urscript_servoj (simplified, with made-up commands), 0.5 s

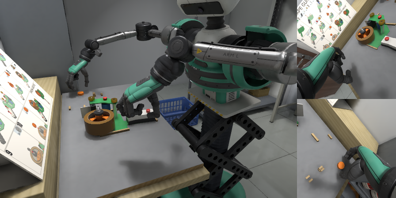R joints 112 72 -109 93 94 -46 1, 581 -354 68, -1 1 -100, 94 34 0, 53, tips 15 13 124, 24 81 125, 6 81 125, -10 40 66, -21 39 60. L joints 142 77 -122 133 81 -59 36, 443 199 154, 1 0 -100, -92 39 -1, 26, tips 16 -19 107, 17 -75 107, 7 -44 74, -10 -41 66, -21 -39 59. Torso joints 212. Base. Camera 587 643 440, -33 -84 -43, -93 36 -1
right: servoj([1.9539, 1.2556, -1.9058, 1.6267, 1.6344, -0.7988, 0.0116])
right: rq_move(114)
right: set_thumb([0.015, 0.013, 0.124])
right: set_index([0.024, 0.081, 0.125])
right: set_middle([0.006, 0.081, 0.125])
right: set_ring([-0.010, 0.040, 0.066])
right: set_little([-0.021, 0.039, 0.060])
left: servoj([2.4729, 1.3470, -2.1323, 2.3271, 1.4191, -1.0373, 0.6326])
left: rq_move(186)
left: set_thumb([0.016, -0.019, 0.107])
left: set_index([0.017, -0.075, 0.107])
left: set_middle([0.007, -0.044, 0.074])
left: set_ring([-0.010, -0.041, 0.066])
left: set_little([-0.021, -0.039, 0.059])
set_torso([0.212])
set_base([0.000, 0.000, 0.0000])

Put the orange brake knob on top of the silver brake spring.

right: servoj([1.9250, 1.2545, -1.9118, 1.6260, 1.6193, -0.7637, 0.0157])
right: rq_move(113)
right: set_thumb([0.014, 0.012, 0.124])
right: set_ring([-0.010, 0.040, 0.067])
left: servoj([2.4727, 1.3461, -2.1324, 2.3265, 1.4193, -1.0369, 0.6326])
left: rq_move(185)
left: set_thumb([0.016, -0.018, 0.106])
left: set_little([-0.021, -0.039, 0.058])
